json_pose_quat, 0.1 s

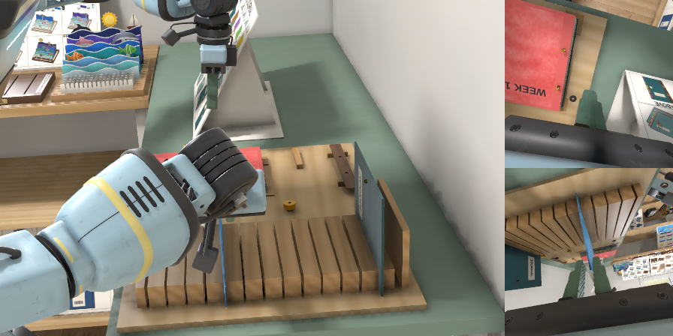R 439 -201 153, 0 79 -62, -100 0 0, 14. L 435 379 119, -9 0 -100, 0 100 0, 0. Base. Camera 446 -1199 628, 4 92 -38, 100 -6 -5
{"right": {"position": [0.439, -0.201, 0.153], "rotation": [0.309, -0.635, 0.637, 0.309], "gripper": 0.014}, "left": {"position": [0.435, 0.379, 0.119], "rotation": [0.046, 0.000, -0.999, 0.002], "gripper": 0.000}, "base": [0.000, 0.000, 0.000]}

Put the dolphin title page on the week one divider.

{"right": {"position": [0.439, -0.188, 0.142], "rotation": [0.308, -0.634, 0.638, 0.309]}, "left": {"rotation": [0.045, 0.000, -0.999, 0.002]}}
